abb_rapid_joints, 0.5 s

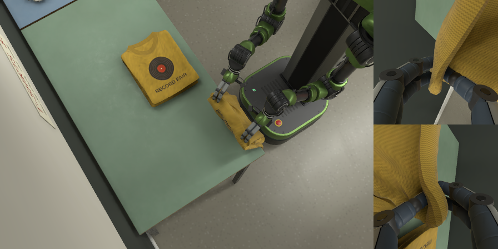R joints -23 2 120 0 -100 0, 568 -16 962, 81 35 -47, 43 18 88, 5, tips 0 -13 144, 12 8 147, -12 11 146. L joints -8 -3 126 -7 -102 17, 567 211 963, 86 18 -47, -46 -10 -88, 4, tips 0 12 147, 12 -8 148, -12 -10 148. Torso joints 610. Base. Camera 1030 483 2715, -15 -25 -96, -84 54 -1
T_ROB_R: MoveAbsJ [-22.7,2.4,119.9,0.2,-100.2,-0.1], vmax, fine, tool0;
T_ROB_R: g_MoveTo 5.2;
T_ROB_R: Set_thumb [0.0,-12.9,144.0];
T_ROB_R: Set_index [11.5,8.0,147.3];
T_ROB_R: Set_middle [-11.5,11.0,146.3];
T_ROB_L: MoveAbsJ [-7.6,-2.7,125.8,-7.2,-102.1,17.1], vmax, fine, tool0;
T_ROB_L: g_MoveTo 4.1;
T_ROB_L: Set_thumb [0.0,12.4,146.7];
T_ROB_L: Set_index [11.5,-7.9,148.1];
T_ROB_L: Set_middle [-11.5,-9.6,147.7];
Set_torso [609.8];
Set_base [0.0,0.0,0.0];

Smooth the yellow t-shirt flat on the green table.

T_ROB_R: MoveAbsJ [-20.6,8.9,109.0,0.6,-101.3,-2.1], vmax, fine, tool0;
T_ROB_R: g_MoveTo 0.0;
T_ROB_R: Set_thumb [0.0,7.8,133.5];
T_ROB_R: Set_index [11.5,-12.5,137.4];
T_ROB_R: Set_middle [-11.5,-6.6,138.2];
T_ROB_L: MoveAbsJ [-6.3,4.0,115.1,-5.5,-102.9,16.5], vmax, fine, tool0;
T_ROB_L: g_MoveTo 0.0;
T_ROB_L: Set_thumb [0.0,-3.2,140.6];
T_ROB_L: Set_index [11.5,5.4,142.2];
T_ROB_L: Set_middle [-11.5,1.3,143.2];
Set_base [0.1,0.0,0.0];
